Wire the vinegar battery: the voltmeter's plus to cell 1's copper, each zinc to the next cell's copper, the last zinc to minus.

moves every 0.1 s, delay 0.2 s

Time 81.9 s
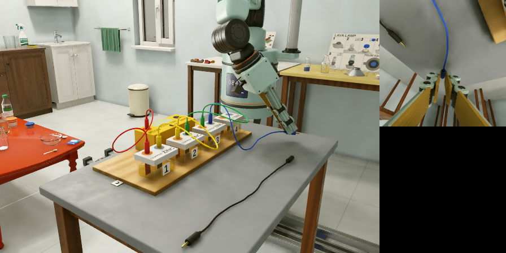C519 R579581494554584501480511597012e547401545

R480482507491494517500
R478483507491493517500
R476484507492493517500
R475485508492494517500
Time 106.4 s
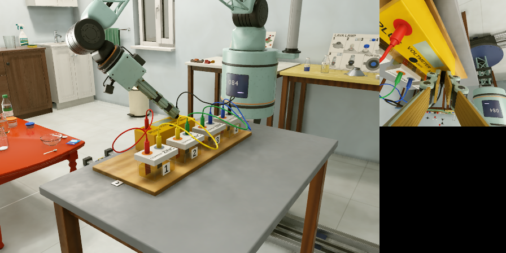C519 R486572502566569530460500591012e486440551

hold
hold
R499500500500500500507
R491491496
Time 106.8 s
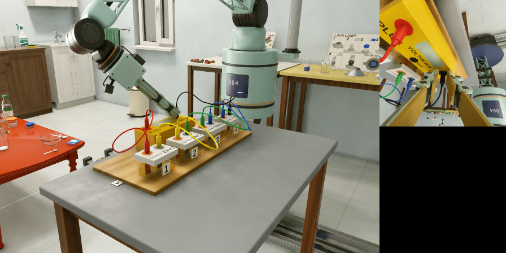C519 R486572502566569529460500591023e486440551

R481481492
R472469488
R469462486
R471455486
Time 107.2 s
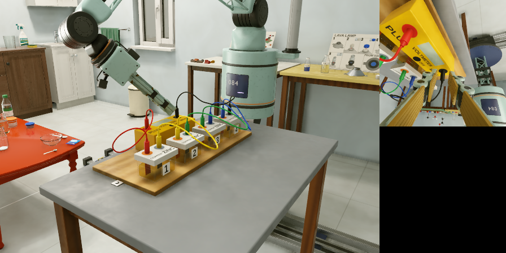C519 R481567500566570529460500591031e485440552

R475453488
R480455491
R485462494
R493477497
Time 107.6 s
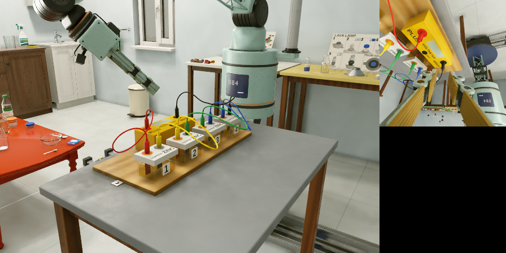C519 R468546494565570529460500591031e481440554

R498492499
hold
hold
hold
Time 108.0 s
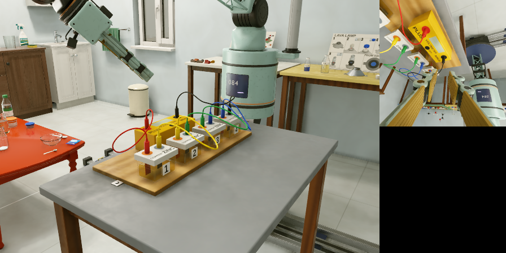C519 R466540493565570529460500591031e481440555

hold
hold
hold
hold
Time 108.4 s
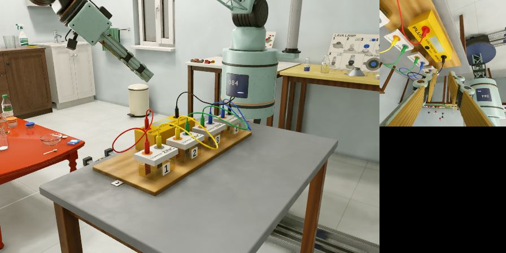C519 R466540493566569529460500591031e481441555

hold
hold
hold
hold
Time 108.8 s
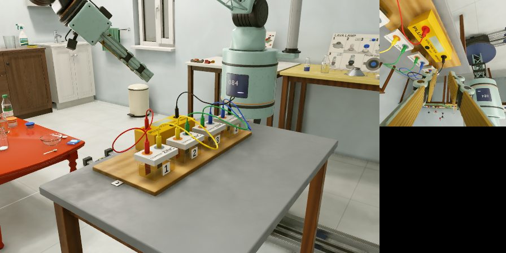C519 R466540493566569529460500591031e481441555

hold
hold
hold
hold
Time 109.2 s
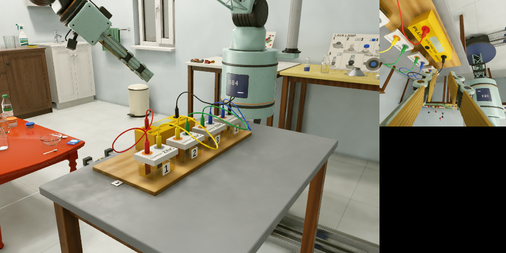C519 R466540493566569529460500591031e481441555

done
